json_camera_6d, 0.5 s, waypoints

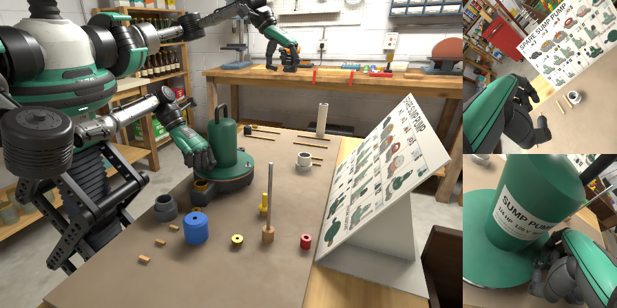R -91 48 747, 3 90 43, 82 22 -53, 14, tips 18 27 107, 17 68 108, 7 43 73, -10 41 64, -22 40 56. L 155 -251 808, 3 90 43, -86 -19 47, 14, tips 17 -26 107, 18 -67 108, 6 -44 74, -10 -40 66, -21 -39 59. Base. Camera 1254, -3 -90 -43
{"right": {"position": [-0.091, 0.048, 0.747], "rotation": [0.574, -0.365, 0.733, 0.818, 0.225, -0.529], "gripper": 0.014, "thumb": [0.018, 0.027, 0.107], "index": [0.017, 0.068, 0.108], "middle": [0.007, 0.043, 0.073], "ring": [-0.010, 0.041, 0.064], "little": [-0.022, 0.040, 0.056]}, "left": {"position": [0.155, -0.251, 0.808], "rotation": [-0.504, 0.389, -0.771, -0.863, -0.194, 0.466], "gripper": 0.014, "thumb": [0.017, -0.026, 0.107], "index": [0.018, -0.067, 0.108], "middle": [0.006, -0.044, 0.074], "ring": [-0.010, -0.040, 0.066], "little": [-0.021, -0.039, 0.059]}, "base": [0.000, 0.000, 0.000]}

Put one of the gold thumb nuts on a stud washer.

{"right": {"position": [-0.091, 0.048, 0.747], "rotation": [0.574, -0.365, 0.733, 0.818, 0.224, -0.529], "gripper": 0.014, "thumb": [0.018, 0.026, 0.107], "index": [0.018, 0.067, 0.108], "middle": [0.007, 0.043, 0.074], "ring": [-0.010, 0.040, 0.066], "little": [-0.021, 0.040, 0.059]}, "left": {"position": [0.155, -0.251, 0.808], "rotation": [-0.504, 0.389, -0.771, -0.863, -0.194, 0.466], "gripper": 0.037, "thumb": [0.018, -0.007, 0.122], "index": [0.019, -0.090, 0.124], "middle": [0.005, -0.055, 0.106], "ring": [-0.010, -0.040, 0.066], "little": [-0.021, -0.039, 0.060]}, "base": [0.000, 0.000, 0.000]}
